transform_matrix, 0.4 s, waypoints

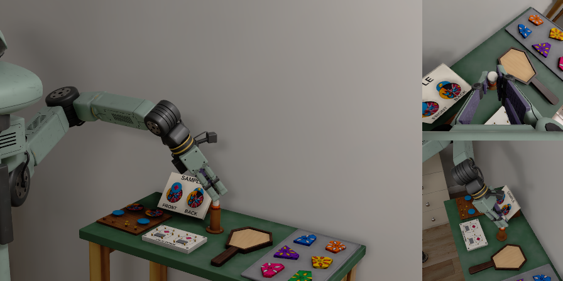R 645 -328 115, 46 -36 -81, -62 -79 0, 15. Camera -756 -1289 757, 78 55 -29, 58 -81 3
matrix: 0.638 -0.617 0.461 0.645 -0.501 -0.787 -0.360 -0.328 0.585 -0.001 -0.811 0.115; gripper: 0.015

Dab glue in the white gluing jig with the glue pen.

matrix: 0.639 -0.616 0.461 0.629 -0.501 -0.788 -0.359 -0.326 0.584 -0.002 -0.812 0.173; gripper: 0.010
